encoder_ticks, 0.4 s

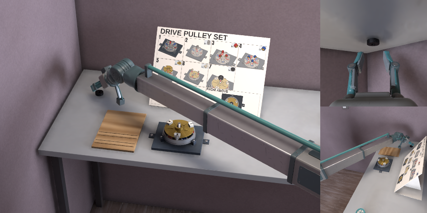R joints 33 88 289 286 -9 -40 -167, 1043 -681 51, 57 -50 -66, 66 75 0, 46. Torso joints 525. Base. Camera 457 972 1185, 17 -80 -58, -98 -20 0
2427,3051,289,286,1942,1593,144,46,525,0,0,2048

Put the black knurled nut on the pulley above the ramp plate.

2428,3036,294,291,1940,1607,147,46,525,0,0,2048
